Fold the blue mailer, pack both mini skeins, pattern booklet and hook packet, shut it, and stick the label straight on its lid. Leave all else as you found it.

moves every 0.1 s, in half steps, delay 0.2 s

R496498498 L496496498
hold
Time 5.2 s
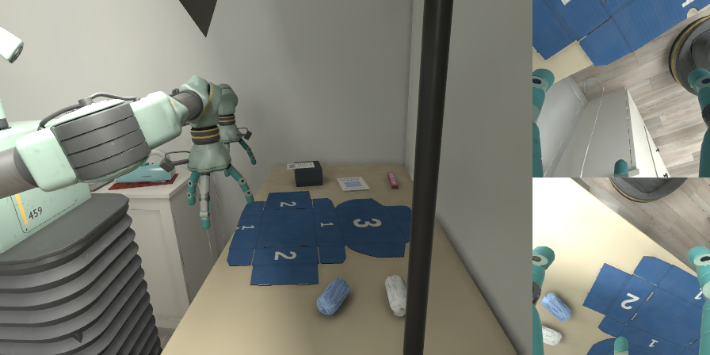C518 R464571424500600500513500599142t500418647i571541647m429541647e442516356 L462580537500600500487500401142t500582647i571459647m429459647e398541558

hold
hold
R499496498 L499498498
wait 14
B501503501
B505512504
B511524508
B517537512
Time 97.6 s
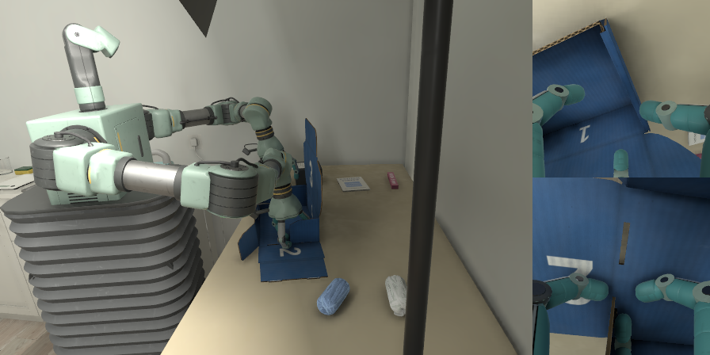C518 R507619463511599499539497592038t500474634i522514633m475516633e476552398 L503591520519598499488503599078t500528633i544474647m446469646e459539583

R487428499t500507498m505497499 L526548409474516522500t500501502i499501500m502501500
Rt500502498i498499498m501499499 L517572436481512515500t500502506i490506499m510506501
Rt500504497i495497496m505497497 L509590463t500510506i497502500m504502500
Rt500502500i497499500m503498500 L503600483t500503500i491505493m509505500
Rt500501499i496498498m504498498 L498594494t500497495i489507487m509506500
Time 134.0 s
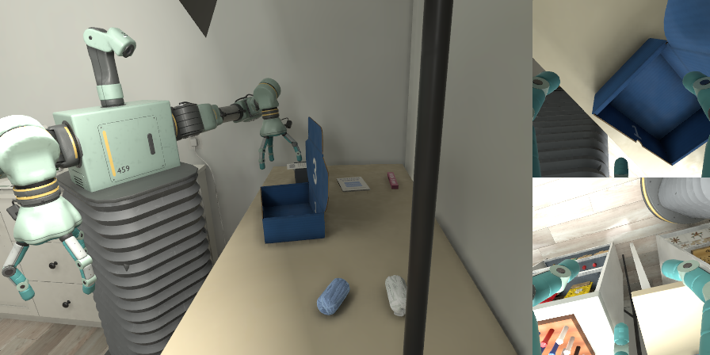C518 R403579375500600500584500555095t500444646i548527646m452528647e334522363 L504581537508599488596489472138t500577646i566462646m433461646e476542607

L618528580497570488500e503484498
L632512566498568489500e541480482
L642504555498566489500
L644498544498564489500
L647496534497564488500
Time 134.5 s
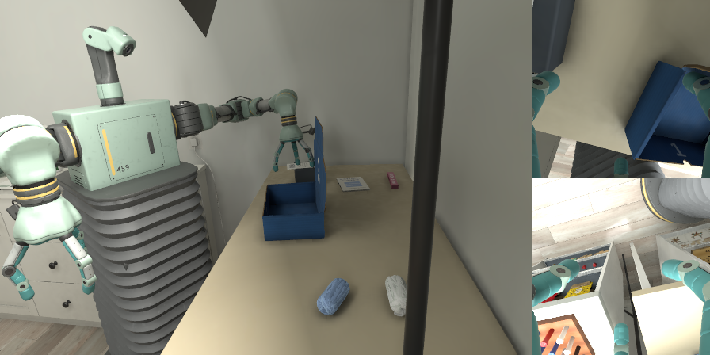C518 R403579375500600500584500555095t500444646i548527646m452528647e334522363 L522590555506598481571483432138t500577646i566462646m433461646e467541612

L646492525497564488500
L646486518498562489500
L640478513496560491500
L633472508496556491500
L619482505497552492500
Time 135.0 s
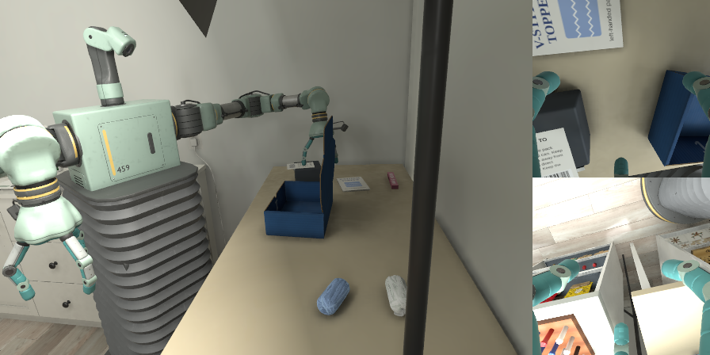C518 R403579375499600500584500555095t500444646i548527646m452528647e334522363 L551590561503597477535477409138t500577646i566462646m433461646e484536601

L603504504497546492500
L578530501498536494500
L546552501
L520554501
L505538504
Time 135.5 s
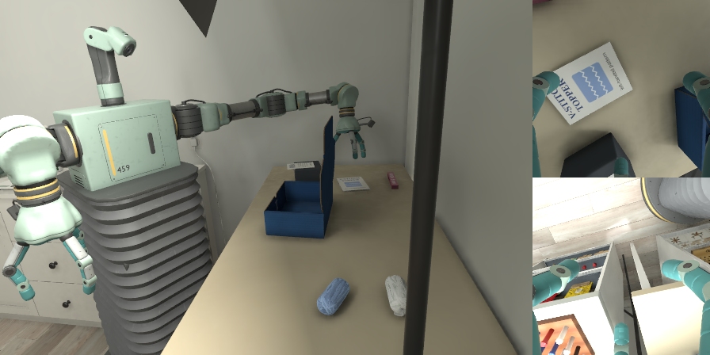C518 R403579375499600500584500555095t500444646i548527646m452528647e334522363 L575589562499596474501474404138t500577646i566462646m433461646e505535580

L499518503
hold
L497498499502500499500
hold
hold
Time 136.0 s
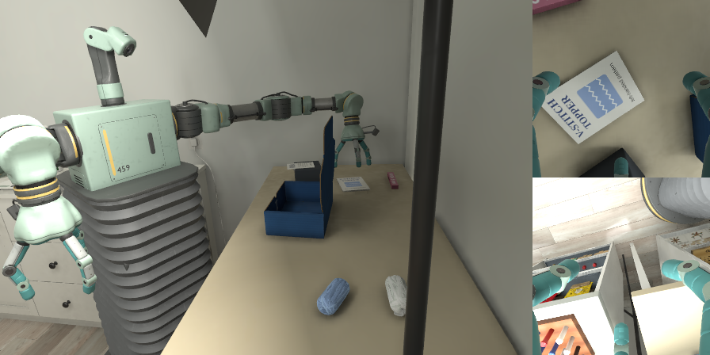C518 R403579375500600500584500555095t500444646i548527646m452528647e334522363 L578597562499596474497474404138t500577646i566462646m433461646e508538575

L496518501e502518496
L496542498e503526493
L496572498e507536488
L498586497500502500500
L497584499
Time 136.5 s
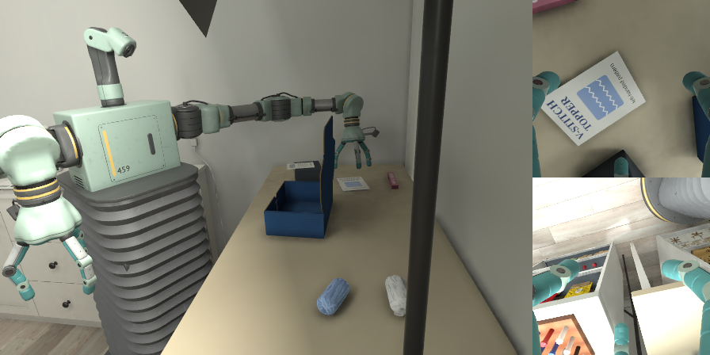C518 R403579375499600500584500555095t500444646i548527646m452528647e334522364 L578599562499597474497474403138t500577646i566462646m433461646e508539575

L497570499
L496542501
hold
hold
L497498499
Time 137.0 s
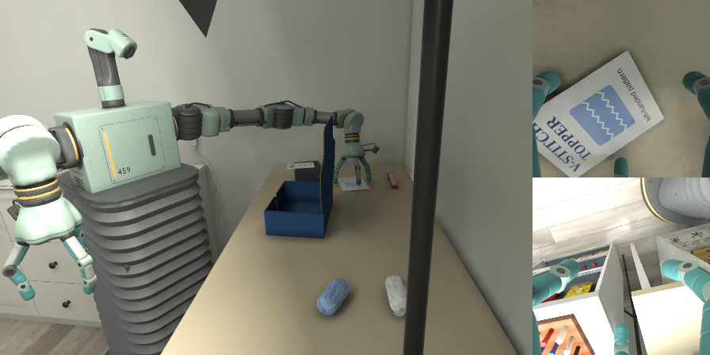C518 R403579375499600500584500555095t500444646i548527646m452528647e334522364 L578614562498597474496474403138t500577646i566462646m433461646e509546572

hold
hold
hold
Lt500492500i492504500m508505500
Lt500488500i489506500m511506500
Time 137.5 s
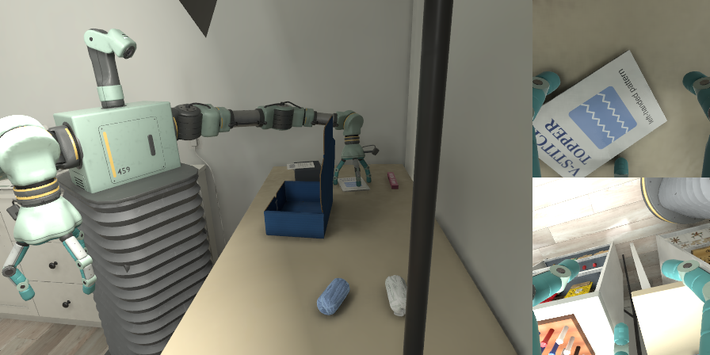C518 R403579375499600500584500555095t500444646i548527646m452528647e334522364 L578615562499597475496475403138t500577646i566462646m433461646e509546572

Li489506500m511506500
Lt500493500i489506500m510506500
Lt500496500i500500501m500499500
Lt500496500i501499500m499499500
Lt500495500
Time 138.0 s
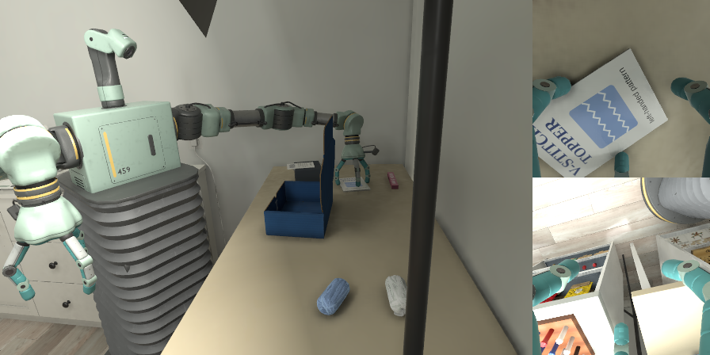C518 R403579375499600500584500555095t500444646i548527646m452528647e334522364 L578615562499597475496475403114t500564647i557468646m442468646e510546572

Lt500501501i497501501m504501501
Lt500500501i490505501m510505501
Lm510505501
Lt500498500i490505501m510505501
Lt500497500i490504501m510504501
Lt500496500i489504501m511505501
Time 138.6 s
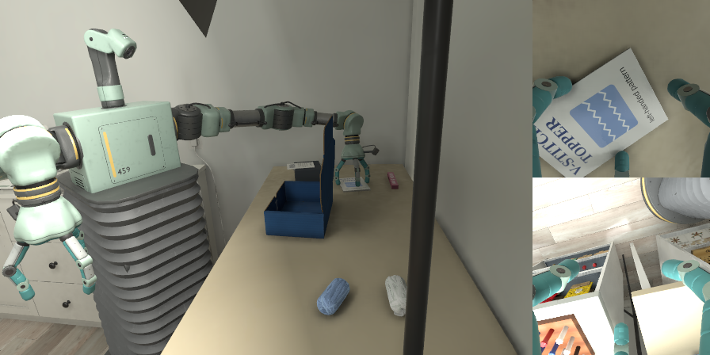C518 R403579375499600500584500555095t500444646i548527646m452528647e334522364 L578615562499597475496475403110t500561647i556469647m444469647e510546572

Lt500495500i488505500m512505500
Lt500494500i487505500m513506500
Lt500494500i485506500m514506500
Lt500495500i484506500m516506500
Lt500496499i483506499m517506499
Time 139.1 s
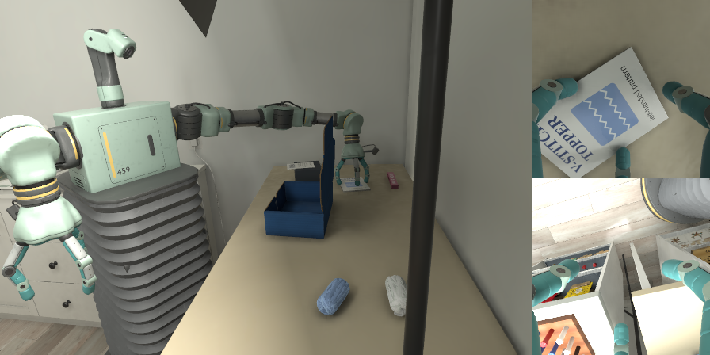C518 R403579375499600500584500555095t500444646i548527646m452528647e334522364 L578615562499597475496475403100t500555647i553473647m447473647e510546572

Lt500496499i481506499m519507499
Lt500496500i480506499m520507499
Lt500507500i497498500m504498500
Li496497500
Lm505497500
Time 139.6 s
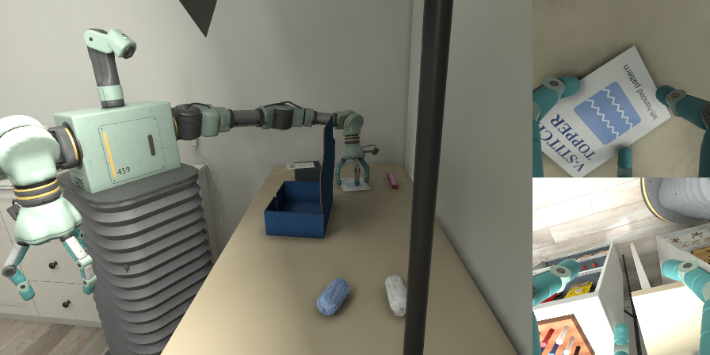C518 R403579375499600500584500555095t500444646i548527646m452528647e334522364 L578615562499597475496475403093t500548647i552476647m447476647e510546572

L496498498i494497500m506497500
Li493497500m507497500
Li492496500m508497500
L497498502m509497500
Li491497500m510498500
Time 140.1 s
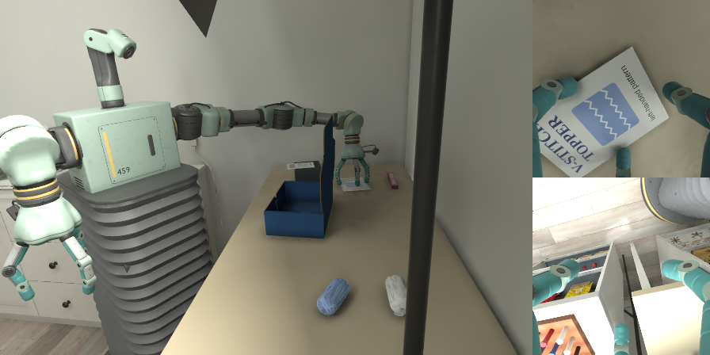C518 R403579375499600500584500555095t500444646i548527646m452528647e334522364 L578615562499597475496475403100t500556647i553473646m447473646e510546572

Li490498500m511498500
Li489499500m511499500
Li488500501m512500500
L498496501i487500501m513500500
L498482501i486500501m513501500
L498462501i485501500m514501500
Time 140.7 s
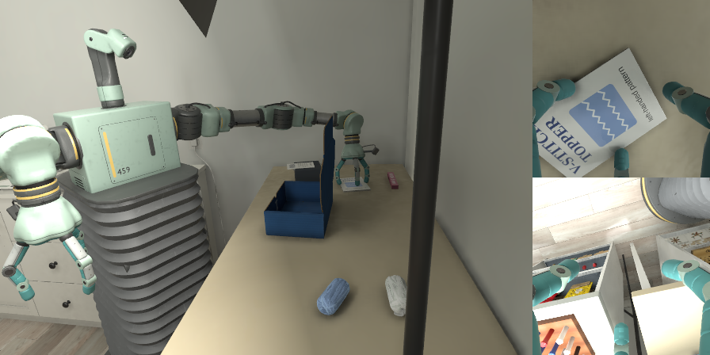C518 R403579375499600500584500555095t500444646i548527646m452528647e334522364 L578615562499597474496474403102t500556647i553470646m448470646e509546572

L497428499i484502500m514502500
L493398500i483504500m515503500
L489374502m516503500
L479368504i482505500m517504500
L451384513499502498500i481505499
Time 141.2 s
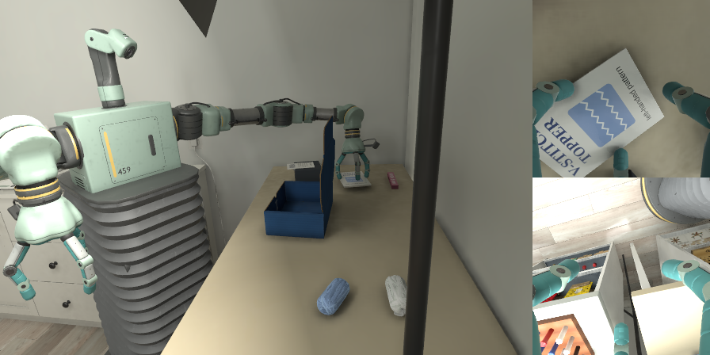C518 R404579375499600500584500555095t500444646i548527646m452528647e334522364 L578607562499597475496474403102t500556647i553469647m448469646e509542574

L418408521500504500500i480506499m518505499
L385442529500508500500i479506499m519505499
L365468527500510500500m520505499e394502616
L355488510498510501500i478506498m521505499e390508606
L354496486498510501500m522505499e397514587
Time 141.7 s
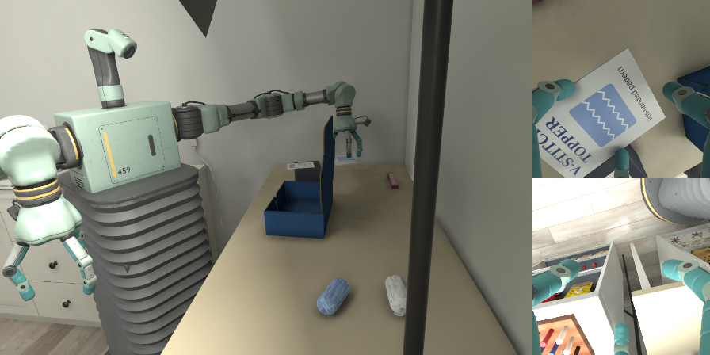C518 R403579375499600500584500555095t500444646i548527646m452528647e334522364 L569586565499597475494475403102t500556647i552470647m447470646e499536587

Re506502498 L359498457498510501500i477506498e412516566
L368498434499510503500i476506498m523505499e431514548
L378496413499510503500m524506498e452516529
L389496398499510503500i475505498m525506498e477516513
L403494387498510501500i474505498m526506498
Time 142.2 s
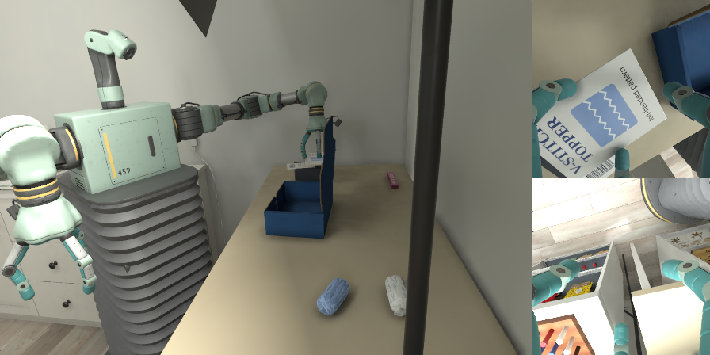C518 R403579375499600500584500555095t500444646i548527646m452528647e334523363 L541585562498597475488475404101t500556647i552472646m447471646e479538605

L414492377498510501500m527506498
L428492370498510501500i473505497m528506498
L441492364498510501500i472505497m528506497
L457492358498510501500m529506497
L467492356498510501500i471506497m530506497
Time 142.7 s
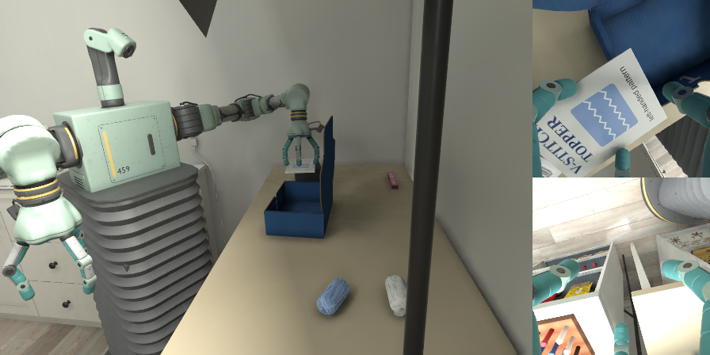C518 R403579375499600500584500555095t500444646i548527646m452528647e334523363 L522584541495597475482475405101t500556647i552472646m447471646e478540606

L479496356500510500500i470506497m531506497
L487502357500510500500i469506496
L495526369m532506496
L497554387497506499500i468506496m533506496
L498588425i467506496m534507496
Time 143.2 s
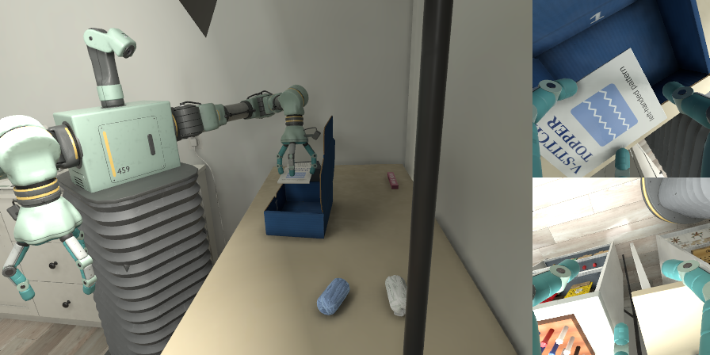C518 R403579375499600500584500555095t500444646i548527646m452528647e334523363 L516584513493597476475475406101t500556647i552472646m447471646e495537592

L497608459
L498614487i466506495m535507495
L497608499i465506495m536507495
L497588502500500500500m537507495
L498564501i464506495m538507494
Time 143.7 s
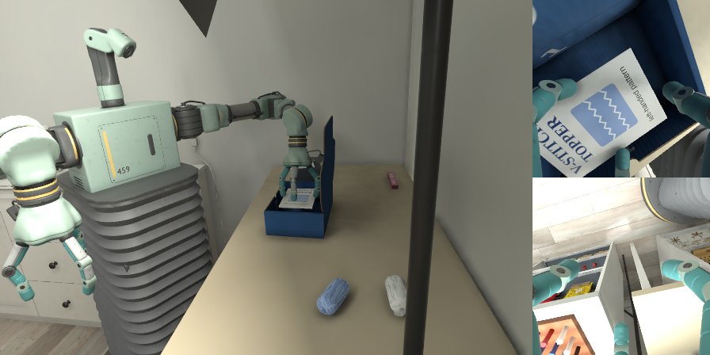C518 R403579375499600500584500555095t500444646i548527646m452528647e334523363 L516600497493597475473474407101t500556647i552472646m447471646e505537580

L498538501i463506494
Lm539507494
Li462506494m540508493
Li461506494
Lm541508493
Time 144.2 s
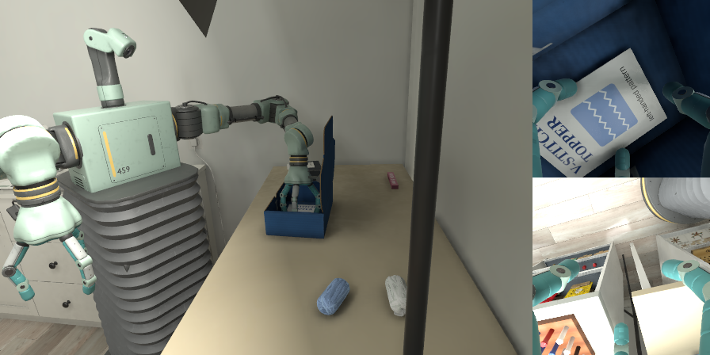C518 R403579375499600500584500555095t500444646i548527646m452528647e334523363 L516613497492597475473474407101t500556647i552472646m447471646e506540579

Li460506493m542508492
Li459507493
Lm543508492
L497496499i458507492m544508492
Li457507492
Lm545508492
Li456507492
Lm546508491
Li455507491
L498496501t500503500i457505493m544506493
L500496500t500512500i463500497m538502497
L502498499500502500500t500513500i466498499m535499499
L502500499t500510500i467499499m534499499
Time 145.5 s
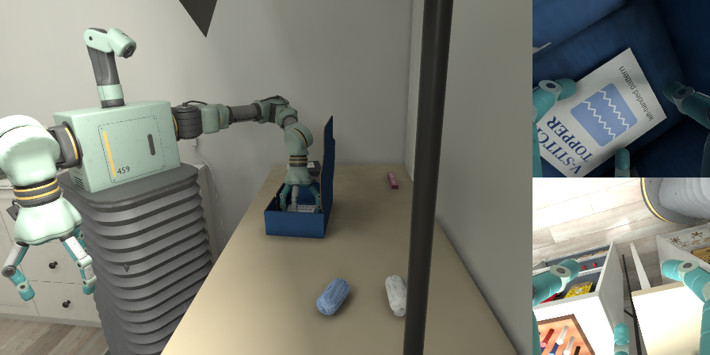C518 R403579375499600500584500555095t500444646i548527646m452528647e334523363 L516613497493597475473474407102t500558647i552471647m448471647e506540579

L500502500i469501500m532501499
L498504501t500502500i470502499m530502499
L498508501i471502499m528502498
L498512501i473502499m527502499
L499516503i474502499m525502499
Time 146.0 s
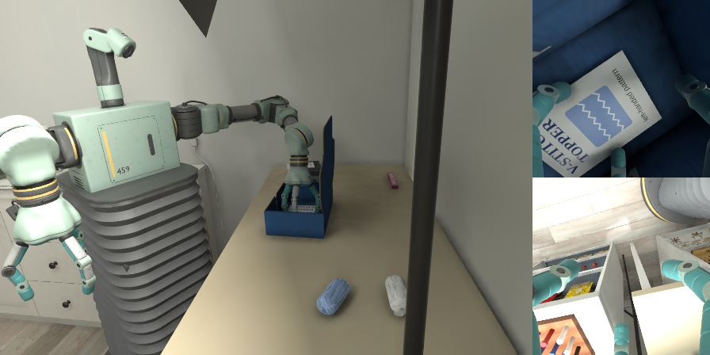C518 R403579375500600500584500555095t500444646i548527646m452528647e334523363 L516613497493597475472474408114t500570647i552464648m448466649e506540579

L499518503i476502499m523501499
L498520504i477502499m522501499
L491522494498498501500i479501499m520501499
L482522481498494501500i480501499m519501499
L473520463497490502500i482501500m518501500
